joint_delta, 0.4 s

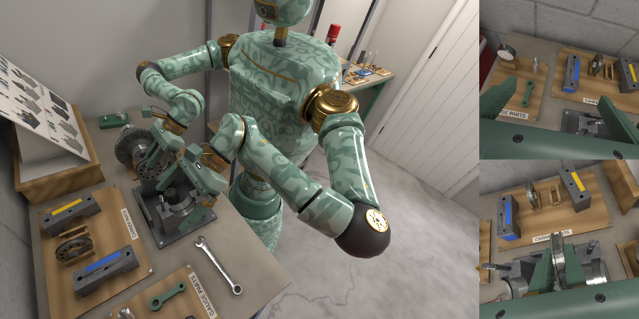R joints 82 19 -85 119 79 -124 -45, 485 -26 1007, 67 1 -75, 0 -100 -1, 15. L joints 81 54 -70 135 77 -110 -70, 501 204 1080, 74 0 -67, 1 -100 1, 110. Torso joints 333. Base. Camera 589 499 1501, -48 -55 -68, -81 57 11

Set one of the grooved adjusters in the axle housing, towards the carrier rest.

R497601476644518460567485 L498501500500497502499500 T501 B500500500
